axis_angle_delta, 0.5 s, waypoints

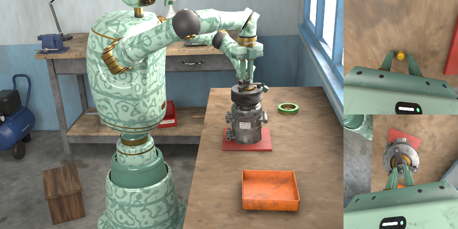R 521 -80 276, -2 -1 -100, 81 59 -2, 16. L 497 134 13, 1 0 -100, -31 -95 0, 38. Base. Camera 680 -1615 797, -27 88 -40, 96 26 -7

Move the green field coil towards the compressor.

right position: 0.1 0.0 0.0; rotation: 0.01 0.01 1.00 60.1; gripper: 0.8
left position: 4.9 2.7 5.5; rotation: -0.12 -0.62 0.78 10.8; gripper: 11.0
base: 0.0 0.0 0.0
